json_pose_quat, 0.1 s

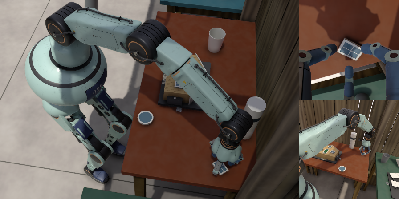R 636 -94 850, 0 0 -100, 85 -52 0, 50, tips 0 -33 146, 29 16 147, -29 16 147. Base. Camera 671 -666 1968, -28 50 -82, 87 49 0
{"arm": {"position": [0.636, -0.094, 0.850], "rotation": [0.000, 0.872, 0.490, -0.002], "gripper": 0.050, "thumb": [0.000, -0.033, 0.146], "index": [0.029, 0.016, 0.147], "middle": [-0.029, 0.016, 0.147]}, "base": [0.000, 0.000, 0.000]}

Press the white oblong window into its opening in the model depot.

{"arm": {"position": [0.637, -0.094, 0.847], "rotation": [0.001, 0.872, 0.489, -0.002], "gripper": 0.051, "thumb": [0.000, -0.034, 0.147], "index": [0.029, 0.016, 0.146], "middle": [-0.029, 0.016, 0.146]}}
